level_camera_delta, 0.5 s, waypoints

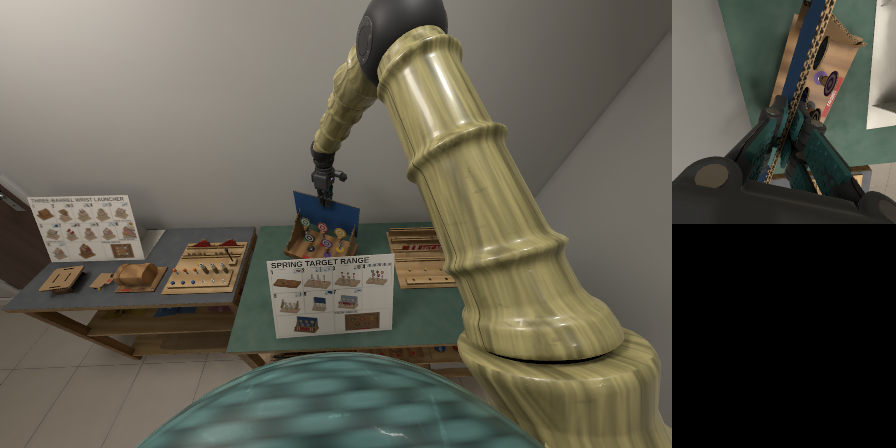R -43 597 721, 0 100 0, -38 0 -92, 5. Base. Camera 1665, 0 71 70, 100 0 0

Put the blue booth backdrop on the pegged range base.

R500513500500500500495 B500500500
